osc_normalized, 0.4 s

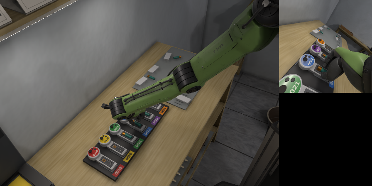R 336 -489 59, -1 -1 -100, -88 -48 1, 16, tips 15 31 124, 23 62 126, 6 62 125, -10 43 56. Base. Camera 582 170 918, -28 -66 -70, -90 43 -5

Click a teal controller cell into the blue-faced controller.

[0.058, 0.035, -0.018, 0.019, -0.022, -0.009, 0.62, 0.000, -0.007, 0.000, 0.000, 0.000, 0.000, 0.000, 0.000, 0.000, 0.001, -0.005, 0.048, 0.000, 0.000, 0.000]
